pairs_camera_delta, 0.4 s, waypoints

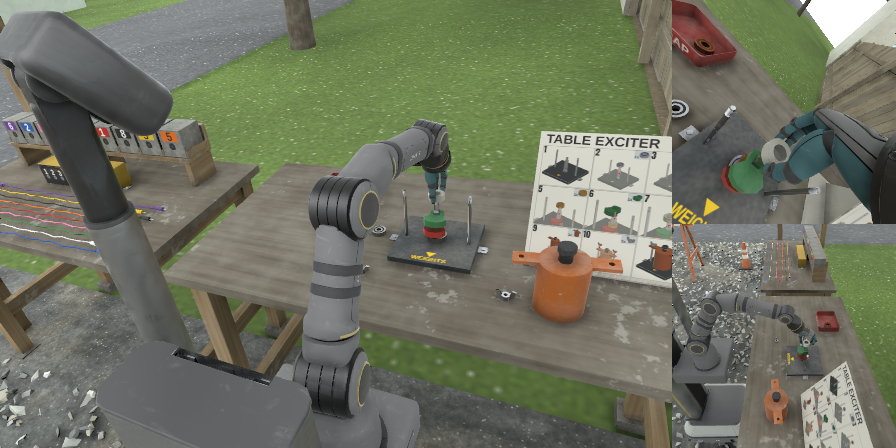R 236 -71 1095, 12 83 54, 42 -54 73, 30, tips 13 16 104, 20 59 105, 5 60 105. Base. Camera 1532, -13 -83 -54

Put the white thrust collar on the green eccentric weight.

position x=+3 y=+22 z=+15 rotation rx=+0.4 ry=+0.2 rz=-0.5 grip=-15 thumb thumb_x=+1 thumb_y=+19 thumb_z=-5 index index_x=-1 index_y=-10 index_z=-3 middle middle_x=+1 middle_y=-10 middle_z=-4 | base forward=+0 left=+0 turn_left=+0.0
